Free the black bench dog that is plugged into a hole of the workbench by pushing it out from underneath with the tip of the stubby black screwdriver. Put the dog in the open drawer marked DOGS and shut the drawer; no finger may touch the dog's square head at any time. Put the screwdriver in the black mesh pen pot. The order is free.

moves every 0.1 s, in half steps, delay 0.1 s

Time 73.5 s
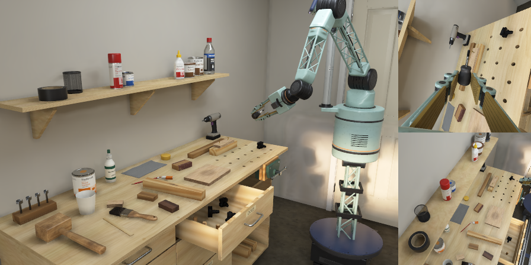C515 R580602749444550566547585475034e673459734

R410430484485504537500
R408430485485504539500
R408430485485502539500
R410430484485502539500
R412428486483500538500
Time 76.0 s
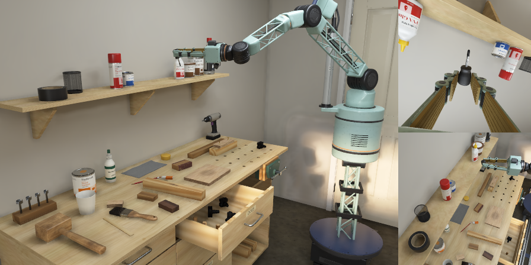C515 R473515731406500534467517407034e648469754

R458480481489486506500
R449476477487484505500
R446474473487480505500
R450478473487480505500
R465484478491484504500
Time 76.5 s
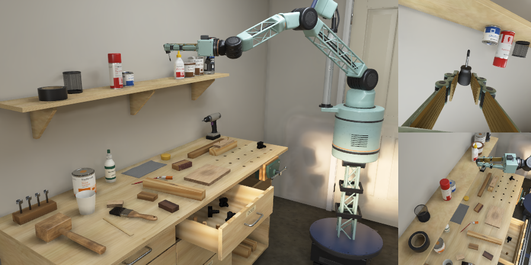C515 R461507726403499523477504403034e644473757

R481494487496490503500
hold
hold
hold
hold
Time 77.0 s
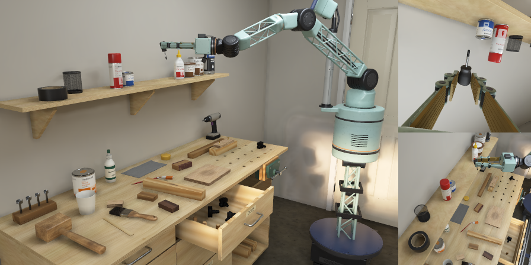C515 R457506724402498517483500402034e642474759

hold
R500504498
hold
hold
hold
hold
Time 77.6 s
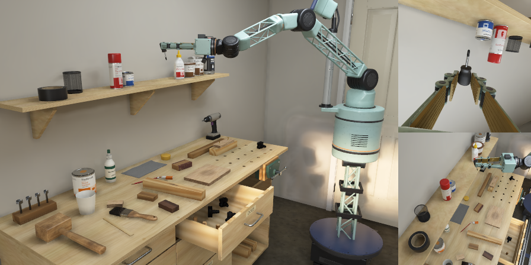C515 R457506724402498517483501402034e642474759

B499500500
B494502500
B487505500
B478507500
B469510500
B461513500
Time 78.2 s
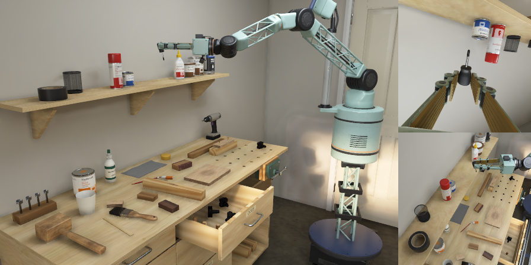C515 R453506717401498517483500401034e637474752

B454515500
B449517500
B444519501
B439520500
B435521500
